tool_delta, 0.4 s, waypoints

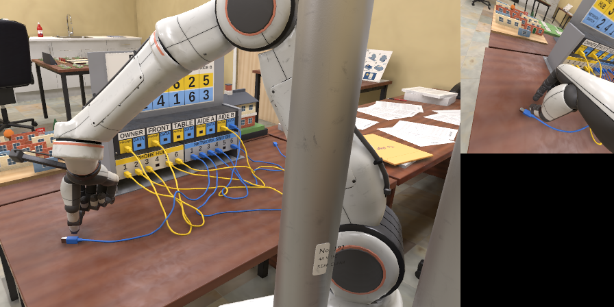R -359 468 745, -20 98 -3, -11 1 99, 1, tips 22 49 176, 23 82 178, 9 62 105, -14 57 93, -30 56 84. Base. Camera 508, 1 36 93, 100 -2 0

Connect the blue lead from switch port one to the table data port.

R497504514496499499499t500503500i500498500m500500500r500500500l500500501 B500500500
